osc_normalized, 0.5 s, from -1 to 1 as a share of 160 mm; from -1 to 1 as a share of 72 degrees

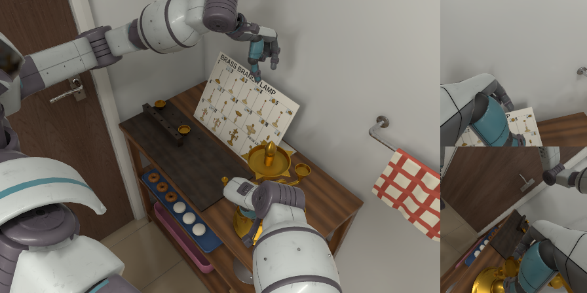R 486 -225 247, 29 6 -96, -3 100 5, 24, tips 21 27 153, 22 87 155, 9 55 79. L 767 -2 445, 5 -25 -97, -99 -16 -1, 35, tips 21 -20 153, 22 -96 155, 9 -54 92. Base. Camera 61 -608 1117, 44 51 -74, 76 -65 0

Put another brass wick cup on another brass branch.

[-0.003, 0.011, -0.029, -0.002, 0.020, 0.000, 0.85, 0.000, 0.000, 0.000, 0.000, 0.000, 0.000, 0.000, 0.000, 0.000, 0.000, 0.000, 0.000, 0.000, 0.000, 0.000, 0.40, 0.000, 0.000, 0.000, 0.000, 0.000, 0.000, 0.000, 0.000, 0.000, 0.000, 0.000, 0.000]
